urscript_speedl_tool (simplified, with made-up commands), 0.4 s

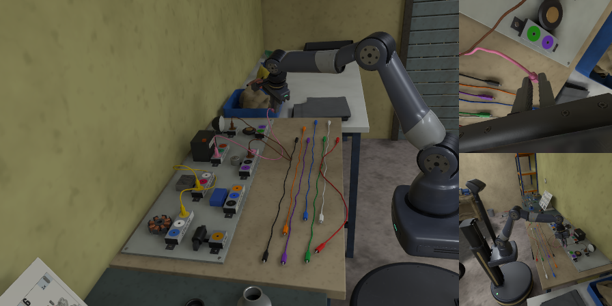R 122 551 1395, -4 92 39, -52 -36 77, 12. Base. Camera 684, -5 46 88, 99 11 0

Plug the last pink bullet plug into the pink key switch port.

speedl(in_tool([0.099, -0.055, -0.050, 0.06, 0.37, 0.62]), a=5)
rq_move(255)
set_base([0.000, 0.000, 0.000])
